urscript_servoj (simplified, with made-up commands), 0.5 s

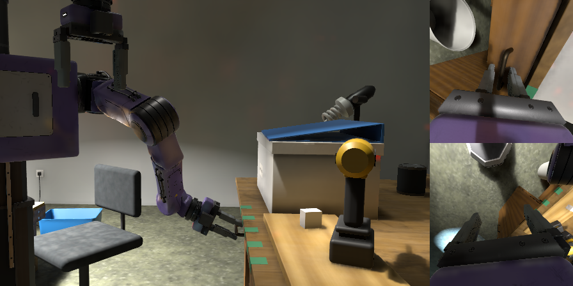R joints 141 2 67 81 112 103 -147, 419 67 1147, 0 0 -100, 0 100 0, 94. L joints 82 -4 -32 119 -1 91 -67, 327 547 747, 65 64 -41, 29 29 91, 31. Torso joints 725. Camera 1049 -234 1100, -72 69 -9, 69 72 1
right: servoj([2.4682, 0.0356, 1.1686, 1.4054, 1.9571, 1.7897, -2.5690])
right: rq_move(0)
left: servoj([1.4250, -0.0695, -0.5544, 2.0761, -0.0204, 1.5916, -1.1753])
left: rq_move(171)
set_torso([0.725])

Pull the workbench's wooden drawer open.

left: servoj([1.4256, -0.0690, -0.5546, 2.0755, -0.0205, 1.5898, -1.1750])
left: rq_move(255)
